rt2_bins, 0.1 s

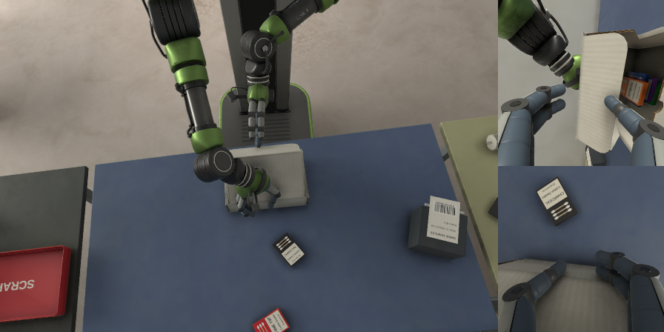R 611 -16 75, 29 13 -95, 23 -97 -6, 40, tips 0 -29 146, 12 28 146, -12 28 147. L 454 -13 195, 98 -6 -17, -17 2 -99, 54, tips 0 42 146, 12 -29 146, -12 -29 147. Base. Camera 868 18 1016, -37 -6 -92, 2 100 -8

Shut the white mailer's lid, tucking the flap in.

0 128 128 128 128 128 128 171 128 128 128 128 128 128 128 128 128 131 128 127 128 143 128 133 128 126 128 128 128 128 128 128 128 128 128 128
